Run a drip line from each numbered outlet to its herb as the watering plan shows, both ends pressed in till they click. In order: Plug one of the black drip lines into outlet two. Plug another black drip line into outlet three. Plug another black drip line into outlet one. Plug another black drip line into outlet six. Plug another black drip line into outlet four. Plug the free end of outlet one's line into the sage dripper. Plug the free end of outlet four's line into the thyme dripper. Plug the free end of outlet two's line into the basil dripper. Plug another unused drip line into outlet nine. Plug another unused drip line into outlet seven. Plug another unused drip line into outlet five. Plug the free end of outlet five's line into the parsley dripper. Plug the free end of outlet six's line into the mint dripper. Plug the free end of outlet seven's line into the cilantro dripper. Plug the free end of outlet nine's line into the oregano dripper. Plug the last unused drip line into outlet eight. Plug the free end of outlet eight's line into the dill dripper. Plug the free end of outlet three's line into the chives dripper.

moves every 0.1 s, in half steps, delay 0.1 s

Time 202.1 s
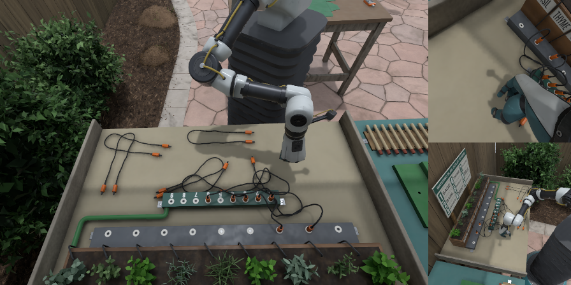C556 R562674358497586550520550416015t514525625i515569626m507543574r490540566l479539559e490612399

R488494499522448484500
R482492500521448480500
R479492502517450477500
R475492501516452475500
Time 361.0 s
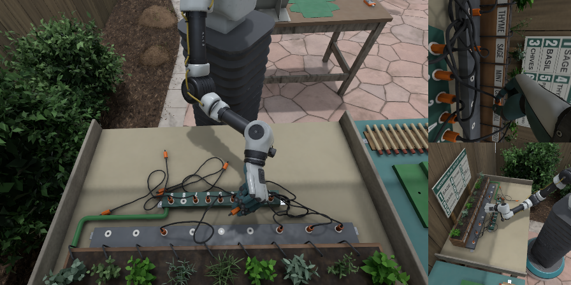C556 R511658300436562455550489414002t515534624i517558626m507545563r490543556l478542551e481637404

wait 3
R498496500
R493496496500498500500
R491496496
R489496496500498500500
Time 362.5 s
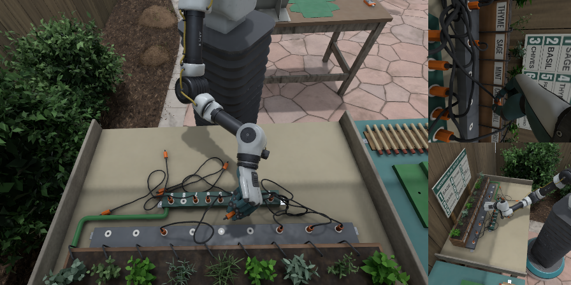C556 R508658297438563453553489416002t517534624i517558626m507545563r490543556l478542551e476636402

hold
hold
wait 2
R502494502500500502500t503520493i502481492
R504492501497498505500t503521492i502480491
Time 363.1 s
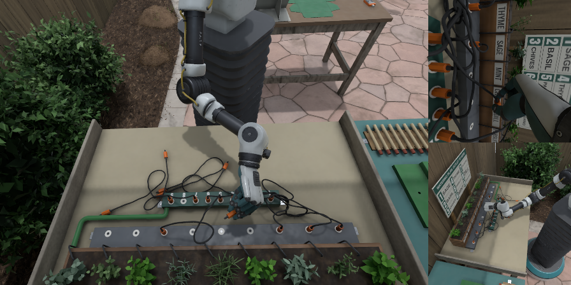C556 R508658298438563453553490416002t516534624i517558626m507545563r490543556l478542551e477636403

R506488501496496509500
R508488502496496509500i503480492
R508486502496496509500
R508488502496496509500
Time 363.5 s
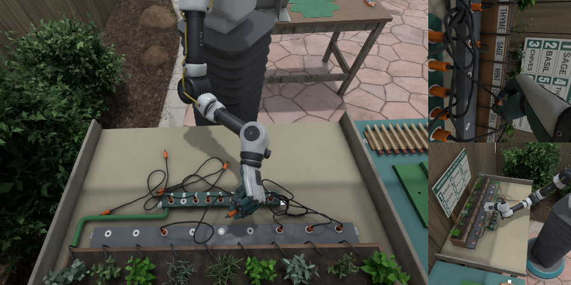C556 R509656297436558451555491417002t517534624i516557626m507545563r490543556l478542551e478636403

R508488502496496511500
R506488501494496511500t501520493
R506486501494496509500
R506488501496496509500
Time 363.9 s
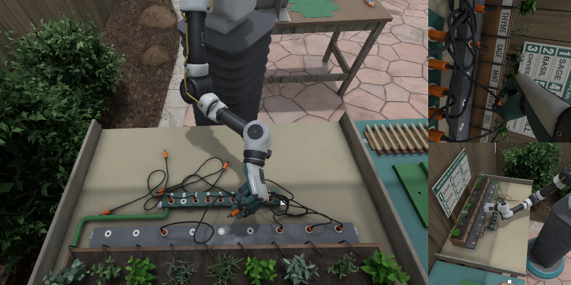C556 R511654297433552447558492419002t517534624i516558626m507545563r490543556l478542551e480637404

R508488502496496509500
R506488501496496511500
R506486501496494509500
R506486501496494509500
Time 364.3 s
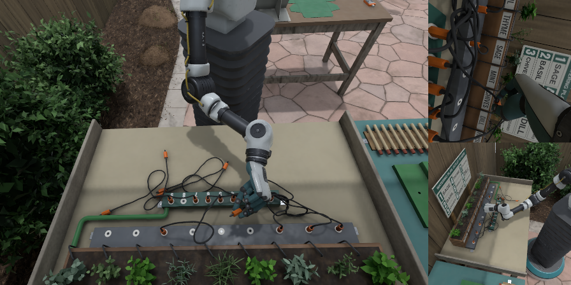C556 R512653297431546444561494421002t517534624i516557626m507545563r490543556l478542551e481637404

R505488503496496509500t500521492
R506488501496496509500
R506488499494496507500
R507488497496494507500
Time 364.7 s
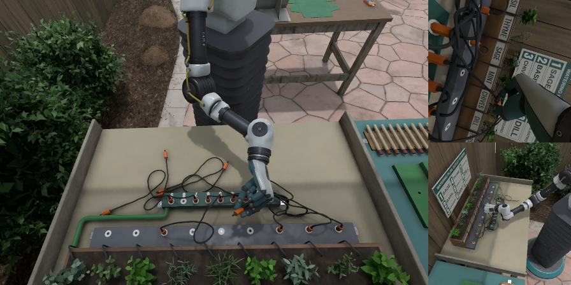C556 R513651297430540440564496423002t517534624i516557626m507545563r490543556l478542551e481638405

R506488499497494505500
R506486499497494505500
R506488499497494505500
R507488497497494505500
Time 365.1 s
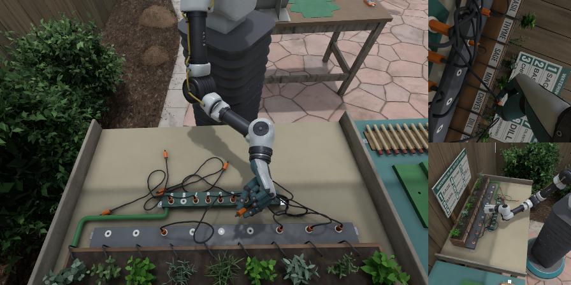C556 R515649296431535437567496426002t516534624i516557626m507545563r490543556l478542551e482638405

R507488497497494505500
R505486497497494505500
R505486497497494505500
R505486497497494505500
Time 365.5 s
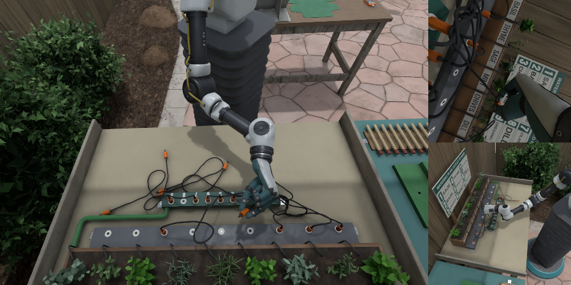C556 R516647295433531433570498429002t516534624i516557626m507545563r490543556l478542551e482638405

R507488497497494505500
R506488499497494505500
R506488499497494505500
R507488497497496505500
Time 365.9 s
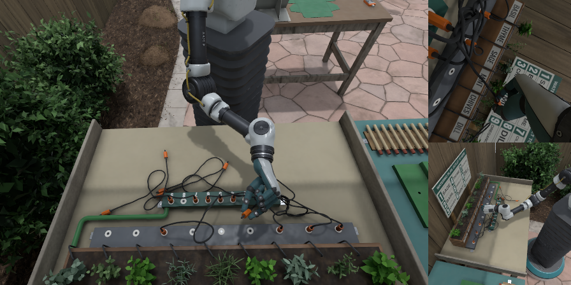C556 R518645294434528430573499432002t516534624i516558626m507545563r490543556l478542551e481637405

R501488496497496503500
R497490495
R493488494
R495488495
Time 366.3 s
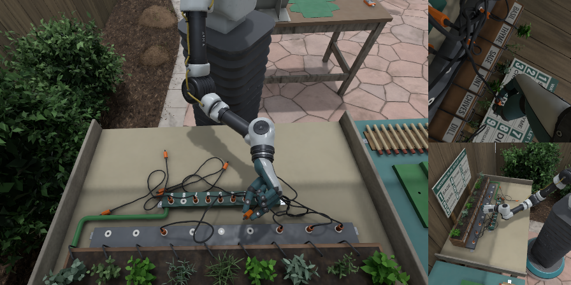C556 R518643293436525428575500434002t516534624i516558626m507545563r490543556l478542551e481637404

R495488497498498502500
R495490497
R495490497
R495488495500500502500
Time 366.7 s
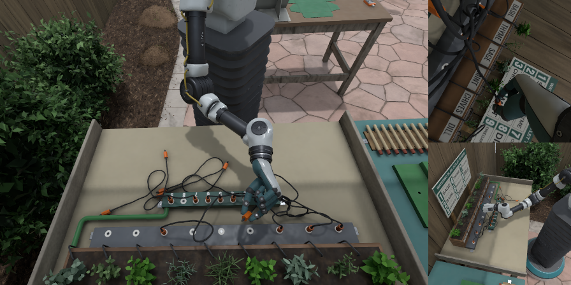C556 R517642292436524427575500434002t516534624i516558626m507545563r490543556l478542551e479636403

R497490497
R498494500t501520492i504479491
hold
hold
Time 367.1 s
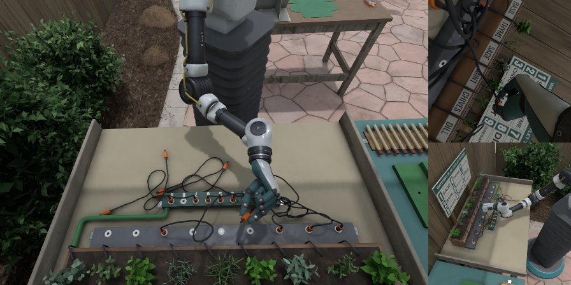C556 R516641291436523427575500434002t515534624i516558626m507545563r490543556l478542551e479636402

R505504507t501519493i504480492
R508512512
R509514514500502492500t501517494i501482493
R508510512500504482500t504516495
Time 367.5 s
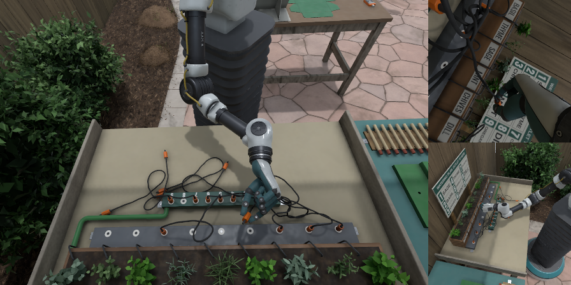C556 R517642292436523427575500434001t513535624i522557626m507545563r490543556l478542551e480636403

R504506509502506472500t504508498l500500499
R503504507501508465500t505508498
R503500505500508469500t504498503i500502502m500499511r500497510l501498508
Rt504499502
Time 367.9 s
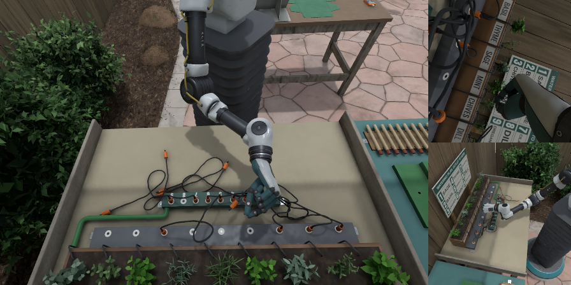C556 R518645293438535429572488431000t511541622i517549623m507545563r490543556l478542551e480637404

Rt504501502
Rt503502500i500499500
Rt502508497i501492497m500500499r500500499l500500499
Rt502507498m500500497r500500497l500500497
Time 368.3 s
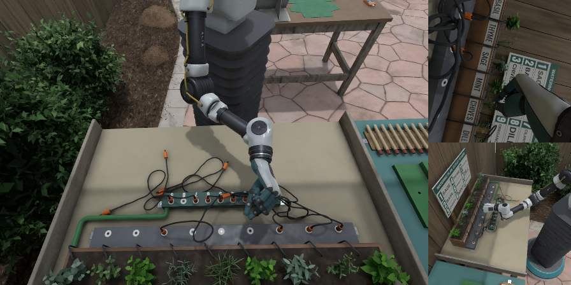C556 R518645293439539431569483430000t514540625i517552626m507544574r490540566l479539559e480637404

Rt502505499i501495499
R499496504t502504499i500496499m500500498r500500498
R498498508502502498500t502499499i500502500m500499500r500501500l501500500
R495502515505504497500t501490500i498511501m500500502r500500502l500500502
